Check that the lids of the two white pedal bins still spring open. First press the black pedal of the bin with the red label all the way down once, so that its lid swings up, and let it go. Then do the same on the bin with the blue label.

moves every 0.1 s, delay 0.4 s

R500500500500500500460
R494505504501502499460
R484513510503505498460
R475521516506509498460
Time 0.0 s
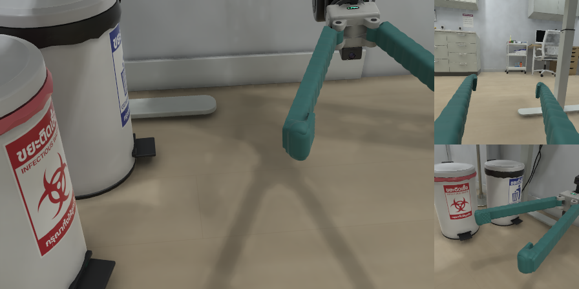C535 R550575354495507400401509506190e555439459

R468526519509513497460
R467527520511515495460
R468526519512516495460
R471525517512516495460
R473524516512516495460
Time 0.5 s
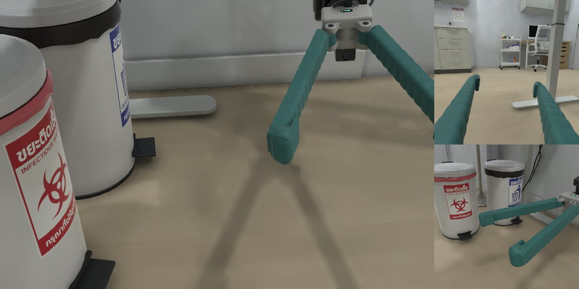C535 R541583360484514402402512518165e556439464

R474522515512516495460
R474521514512517495460
R474522514513517495460
R474523513513516495460
R473522513512516495460
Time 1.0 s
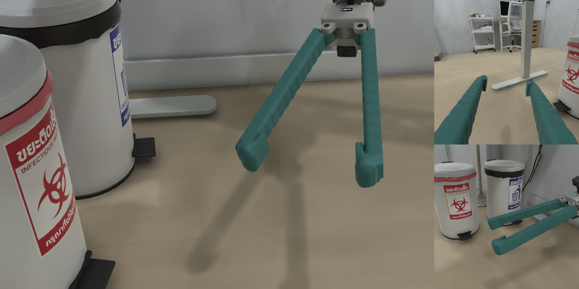C535 R527595368463532413411515544124e557433463

R472523513512517495460
R471525513512517495460
R469526512512517495460
R466528511512517495460
R462531509513516495460
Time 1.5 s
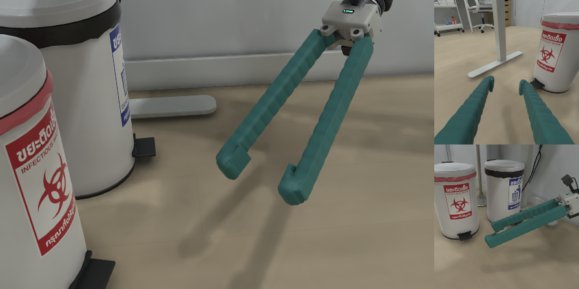C535 R511608377444553437431511571075e556424446

R464530504510513496460
R469524498507509498461
R480516496
R491507497
hold
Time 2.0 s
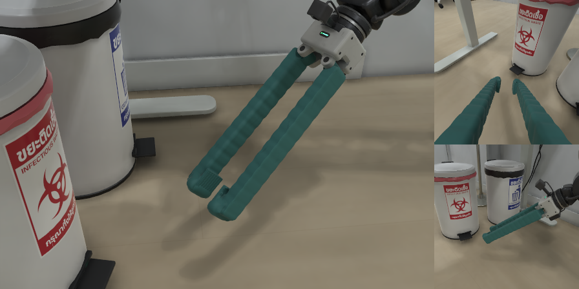C535 R495622382437567460450504586034e555423427

R499499499
hold
hold
R489501494
R477504488
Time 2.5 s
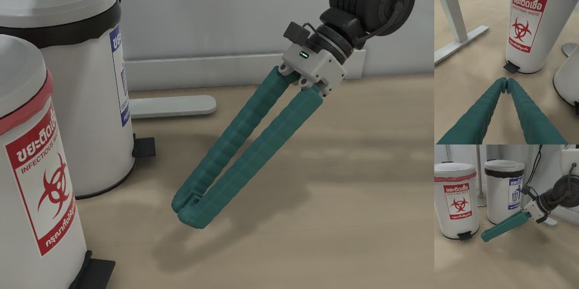C535 R489628382436569467455500589000e554426417

R466507483
R459507480
R456507478
R456508478
R460514480
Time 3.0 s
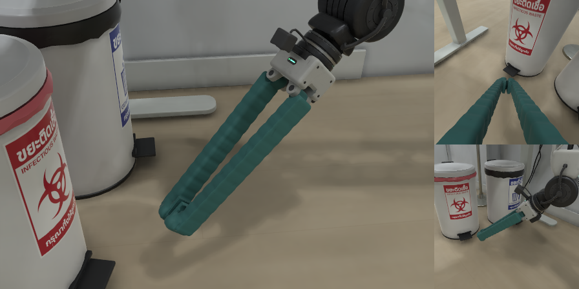C535 R482629378436569467455500589000e554427414

R466519483
R479520489
R492519496
R499515500500501501500
R500513501
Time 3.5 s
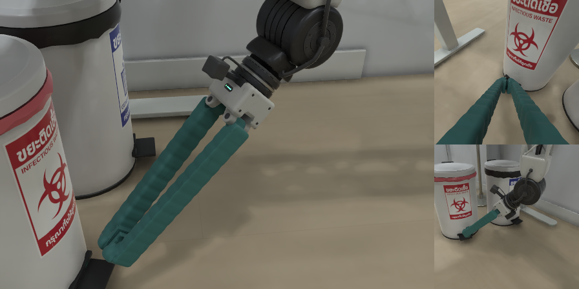C535 R458636367436570467454501589000e552437405

R501512500
R501516500
R501517500
R501516500
R501511500
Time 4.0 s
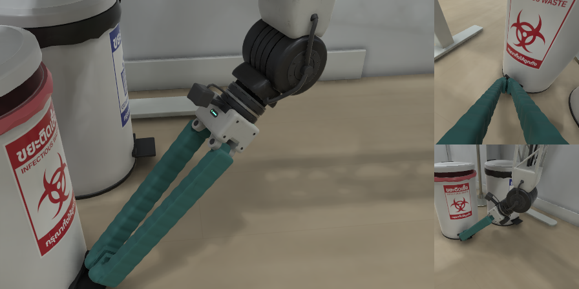C535 R456642366435569468455500589000e551444403

hold
hold
hold
R502496500
R502487501
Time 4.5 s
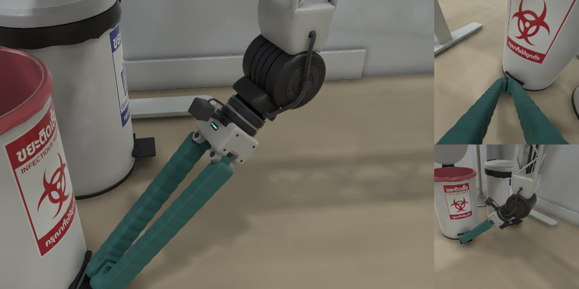C535 R455647366435569468455499589000e550449403

R501476501
R504471504
R514472516500501500500
R525479530500502500500
R529486540500503500500
R530493544500504499500
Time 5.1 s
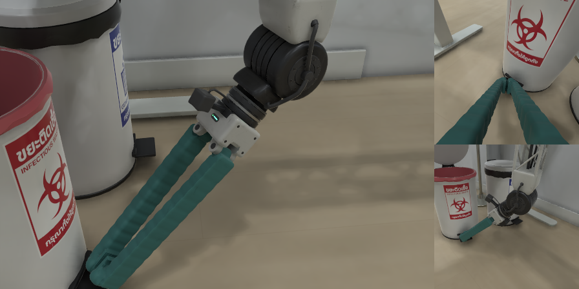C535 R456641366435569468455500589000e552440404

R528497548500505499500
R526498549500505499500
R523498551500506499500
R521498552500507499500
R520499552500507500500
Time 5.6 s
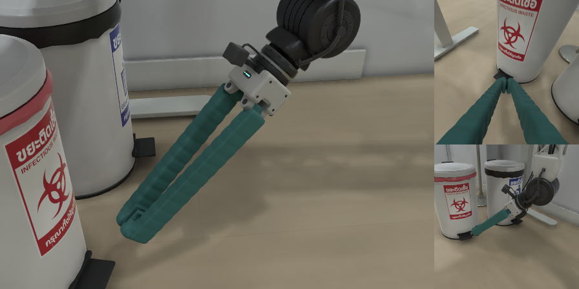C535 R468632382434569471460500591000e553432413

R518499553500506500500
R516499554501506499500
R514499554501507499500
R513499554501507500500
R513499554500506500500
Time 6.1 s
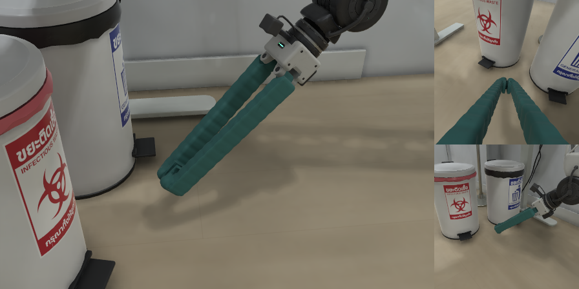C535 R481631408431569478470501595000e553430432

R513498554500505500500
R512499552501505499500
R511500544501504499500
R508499533
R505500519
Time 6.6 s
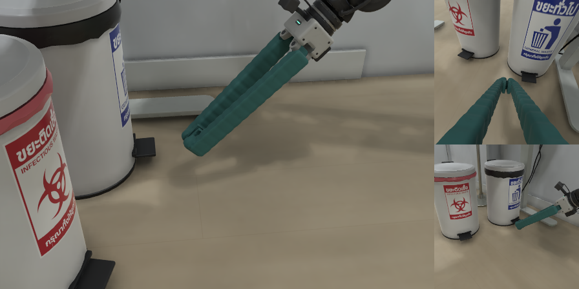C535 R490631440429569486481501598000e557429459

R501499507501501500500
R500500500
hold
R498500499
R486501498
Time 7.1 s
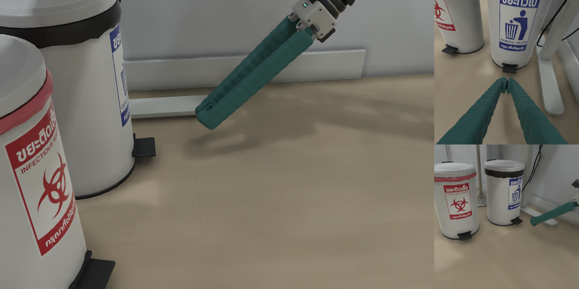C535 R495631457429570489485501599000e560429472

R472503497
R459504495
R451505494
R447508494
R450511495
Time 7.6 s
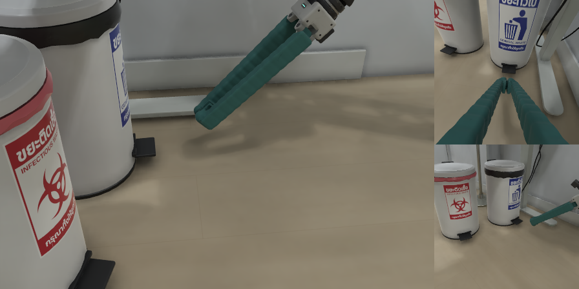C535 R492631457429570490486500599000e560429470

R466517496
R483522498
R494520499
R499516500
R500512500
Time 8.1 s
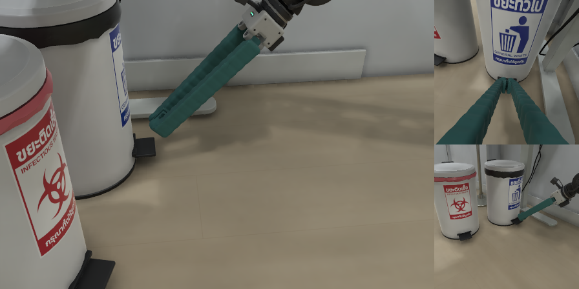C535 R467635455430570489485500599000e557433462

R500516500
R500518500
R501517500
R501511500
hold
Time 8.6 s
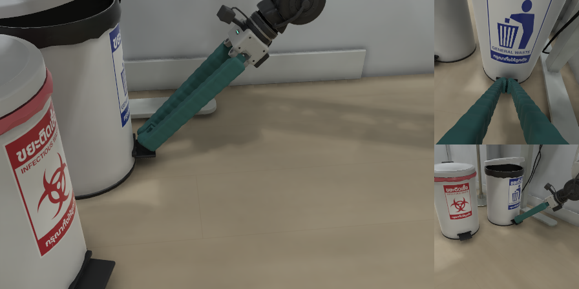C535 R463643454429570490485500599000e554443461

hold
R501498500500500500540
R501489500500500500540
R501480500500500500540
R502474500500500500540
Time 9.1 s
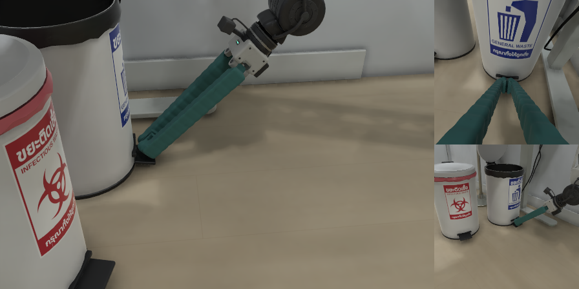C535 R463647454429570490485500599000e554446461

R509469501500500500540
R518464503500500500540
R530465505500500499540
R539470507499500499540
R543473508499500500540
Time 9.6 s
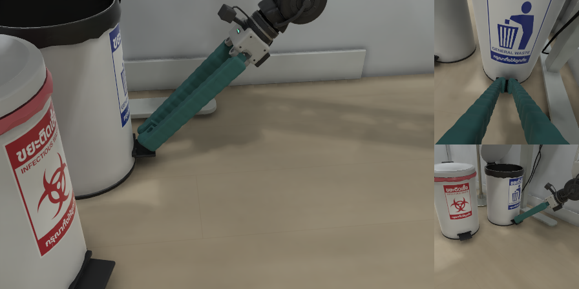C535 R464639454429570490486500599016e556436461

R544475508499499500540
R544474507500499500540
R545474507500499499540
R544475507500499499540
R542476507499500499540
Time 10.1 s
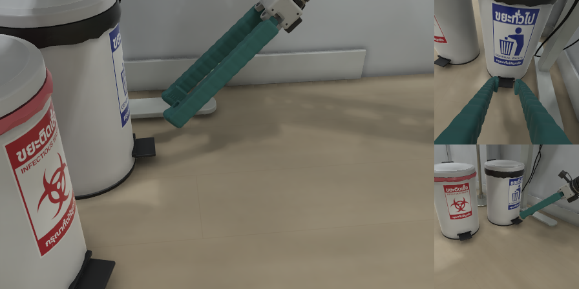C535 R482622457429570490486500599061e562419467

R535480506499500500540
R526485504499499500540
R514493502500499499540
R504497501500500499540
R500501500500500500540
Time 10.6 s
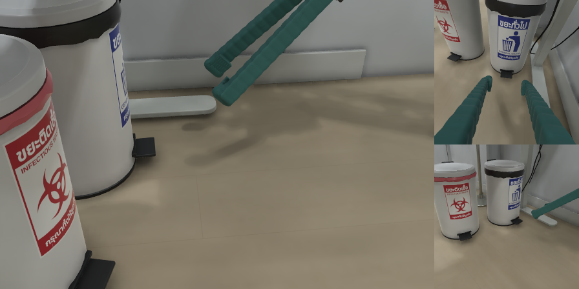C535 R503610460429570490486500599101e568408473

R500500500500500500540
R500500500500500500540
R500500500500500500535
hold
hold
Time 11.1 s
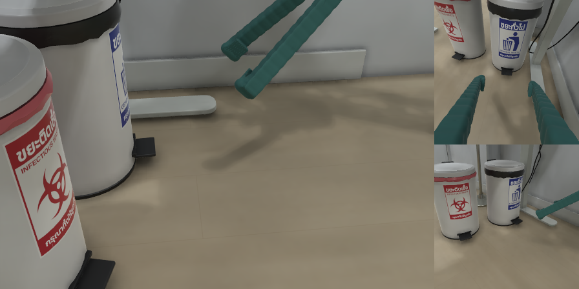C535 R510606461429570490486500599146e571404476

hold
hold
hold
hold
hold
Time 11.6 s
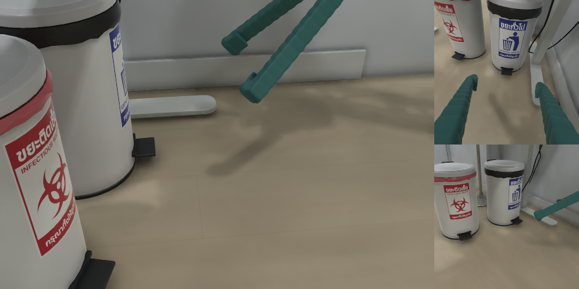C535 R510606461429570490486500599190e571405476

hold
hold
hold
hold
hold
